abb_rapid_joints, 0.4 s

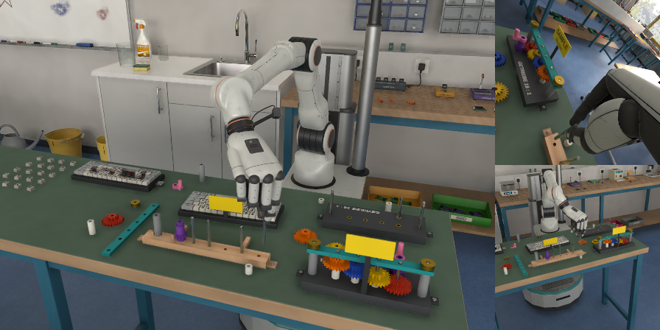R joints 12 20 80 18 70 -87, 715 0 987, 5 3 -100, 73 68 5, 0, tips 21 55 177, 24 78 178, 9 63 93, -14 59 82, -31 58 74. Torso joints 361. Base. Camera 1560 249 1513, -86 -30 -41, -32 95 0
MoveAbsJ [11.5,19.9,79.6,17.6,70.0,-86.9], vmax, fine, tool0;
g_MoveTo 0.0;
Set_thumb [20.7,55.0,176.6];
Set_index [23.8,78.0,178.2];
Set_middle [8.9,62.8,92.6];
Set_ring [-14.1,59.3,81.9];
Set_little [-30.9,58.3,74.3];
Set_torso [361.4];
Set_base [0.0,0.0,0.0];

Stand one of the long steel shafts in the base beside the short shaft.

MoveAbsJ [4.2,8.6,92.9,18.5,64.4,-81.6], vmax, fine, tool0;
Set_thumb [23.2,70.0,171.3];
Set_index [25.9,63.6,172.8];
Set_middle [8.9,63.2,91.0];
Set_ring [-14.4,60.1,80.0];
Set_little [-30.6,58.6,73.3];
Set_base [-0.1,-0.2,0.0];
